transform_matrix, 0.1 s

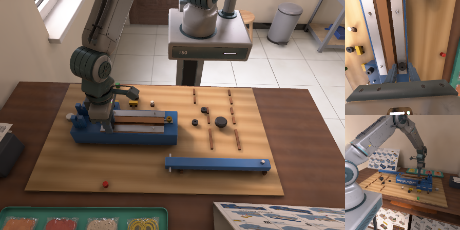R 569 -300 96, 0 0 -100, 100 0 0, 30. Base. Camera 978 -125 646, -63 2 -77, 0 100 3
matrix: 0.003 1.000 -0.003 0.569 1.000 -0.003 -0.001 -0.300 -0.001 -0.003 -1.000 0.096; gripper: 0.030
base: 0.000 0.000 0.000

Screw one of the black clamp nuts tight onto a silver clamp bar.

matrix: -0.058 0.998 -0.003 0.570 0.998 0.058 -0.001 -0.300 -0.001 -0.003 -1.000 0.096; gripper: 0.010
